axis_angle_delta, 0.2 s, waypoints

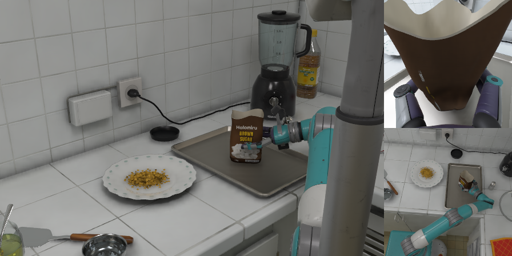R 516 -303 65, 76 59 -26, 61 -79 0, 69, tips 0 -42 122, 10 42 123, -10 41 123. Camera -284 603 608, 70 -60 -39, -66 -75 -1

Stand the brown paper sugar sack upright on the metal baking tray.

position: 0.0 0.0 0.0; gripper: 7.3; thumb: 0.0 -0.3 0.1; index: 0.0 0.5 0.0; middle: 0.0 0.2 0.0
